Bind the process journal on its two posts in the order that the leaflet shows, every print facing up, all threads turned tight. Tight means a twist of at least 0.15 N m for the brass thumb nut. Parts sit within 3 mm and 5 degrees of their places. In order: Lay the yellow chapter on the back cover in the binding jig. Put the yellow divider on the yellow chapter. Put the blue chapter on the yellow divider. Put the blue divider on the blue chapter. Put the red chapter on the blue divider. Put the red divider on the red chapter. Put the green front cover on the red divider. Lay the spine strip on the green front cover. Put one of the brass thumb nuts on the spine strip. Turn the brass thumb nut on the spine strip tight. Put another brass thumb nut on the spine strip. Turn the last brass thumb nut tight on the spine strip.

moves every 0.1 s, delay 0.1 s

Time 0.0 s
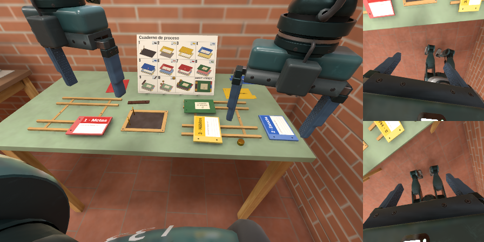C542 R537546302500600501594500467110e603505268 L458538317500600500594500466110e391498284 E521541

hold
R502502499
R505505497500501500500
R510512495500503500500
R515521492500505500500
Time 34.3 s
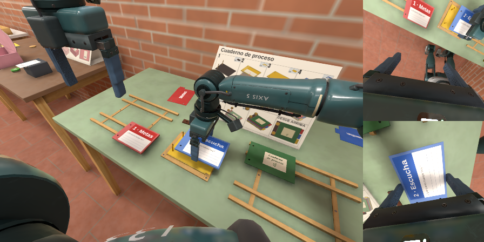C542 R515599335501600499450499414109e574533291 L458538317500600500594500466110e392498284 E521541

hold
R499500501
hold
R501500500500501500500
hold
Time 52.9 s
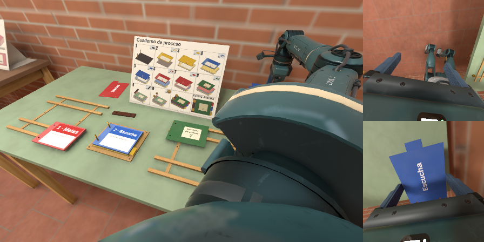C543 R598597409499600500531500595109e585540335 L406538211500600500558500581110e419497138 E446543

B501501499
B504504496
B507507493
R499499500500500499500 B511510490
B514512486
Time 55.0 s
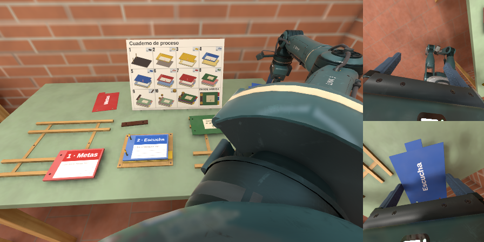C543 R598597409500600500531500595109e583539333 L406538211500600500558500581110e414497139 E446543

B544537458
B543537458
B542537459
B542536460
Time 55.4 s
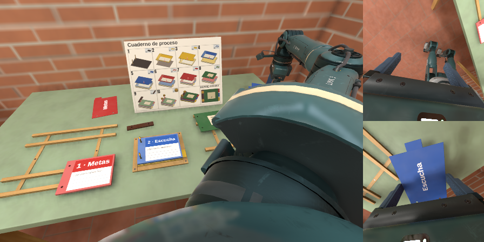C543 R598597409500600500531500595109e585539335 L406538211500600500558500581110e419497138 E446543

B541535461
B539534463
B537533464
B536531465
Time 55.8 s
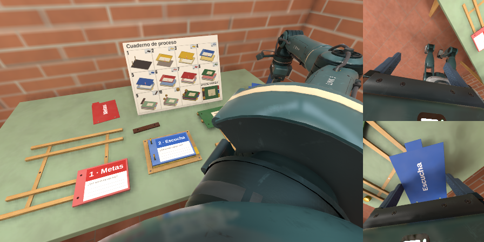C543 R598597409500600500531500595109e584539333 L406538211500600500558500581110e415497139 E446543

B534529467
B531527470
B529525472
B526524474
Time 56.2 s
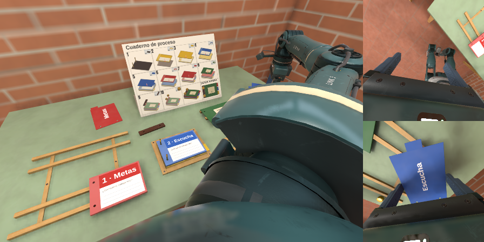C543 R598597409500600500531500595109e585539335 L406538211500600500558500581110e419497138 E446543

B523521477
B521518480
B518516483
B515514486
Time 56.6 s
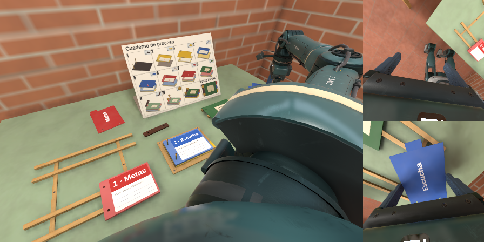C543 R598597409500600500531500595109e584539334 L406538211500600500558500581110e417497139 E446543

B511510489
B508507492
B505504495
hold
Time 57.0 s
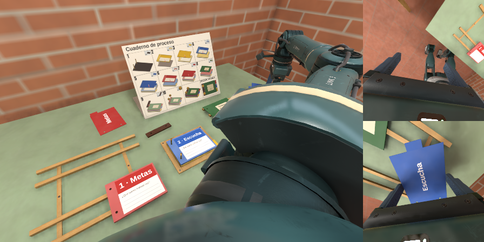C543 R598597409500600500531500595109e585539334 L406538211500600500558500581110e419497138 E446543

hold
hold
hold
hold
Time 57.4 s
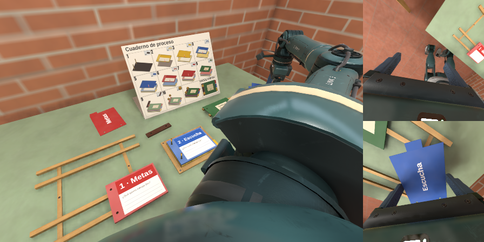C543 R598597409500600500531500595109e585539335 L406538211500600500558500581110e419497138 E446543

R495500497500494500500
R490500493500487500500
R484500487500478500500
R478500483499470500500
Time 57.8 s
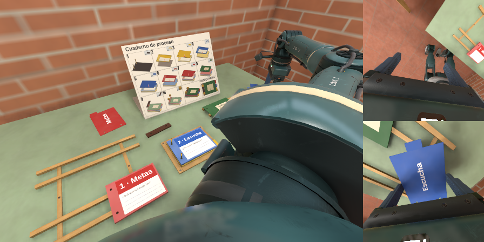C543 R595597406500600500518499598109e589539330 L406538211500600500558500581110e419497138 E446543

R472500479499462500500e515500480
R467500476499457501500e515502478
R465501474499454501500e513502480
R465501474499453501500e510501484
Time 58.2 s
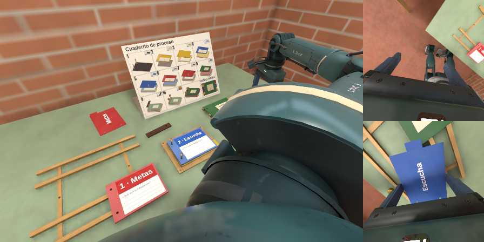C543 R582597397501600500460500592109e595539321 L406538211500600500558500581110e419497138 E446543

R465501475499454501500e508500486
R464500475499454500500e506500489
R465501474499453500500e505499491
R465501474499453501500e503499494
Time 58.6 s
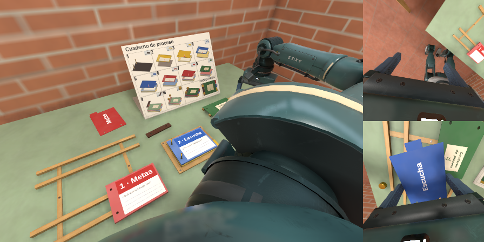C543 R565598383501600501406501534109e599539316 L406538211500600500558500581110e419497138 E446543

R465501474499454501500e502500496
R465501475499454500500e501500498
R465501475499454500500e500499501
R465501474499454501500e499499503
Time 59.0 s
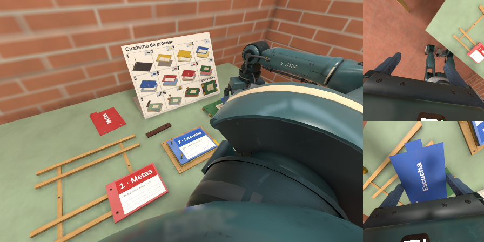C543 R552598373501600501404501474109e599539315 L406538211500600500558500581110e419497138 E446543

R465502474499454501500e497499506
R465502475499454501500e496500508
R465502475499454500500e495499511
R466501475499454500500e492500514
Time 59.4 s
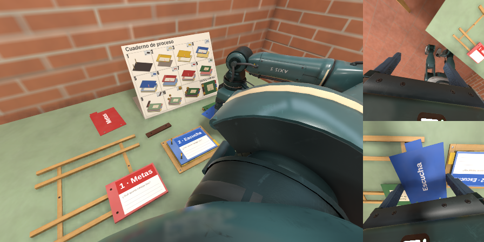C543 R537599362500600500444501417109e597538319 L406538211500600500558500581110e419497138 E446543

R466501475499454500500e491500517
R466502475499455501500e488500518
R469502477499459501500e487500519
R473502480500464501500e487501518
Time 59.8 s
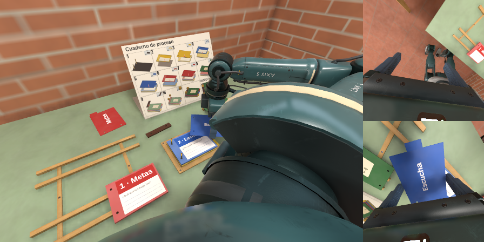C543 R523599350501600500510500400109e592538326 L406538211500600500558500581110e419497138 E446543

R479502484500472500500
R484501488499479500500
R489500493499486500500
R494500496500492501500
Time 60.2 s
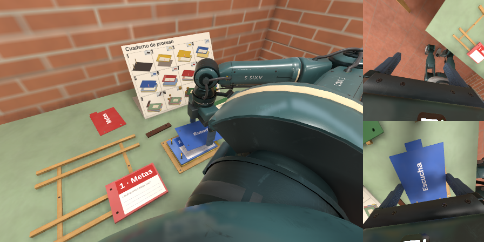C543 R514600344501600500548499412109e587538332 L406538211500600500558500581110e419497138 E446543

R497500498500496501500
hold
R500500500
hold
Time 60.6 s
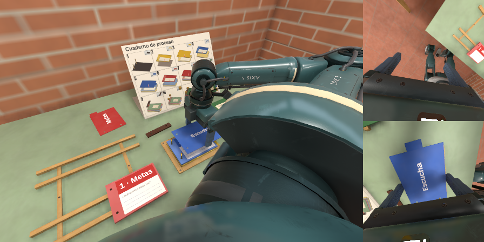C543 R513600343500600500552500415109e587538332 L406538211500600500558500581110e419497138 E446543

R499500499
R494501496
R488503493
R489505494
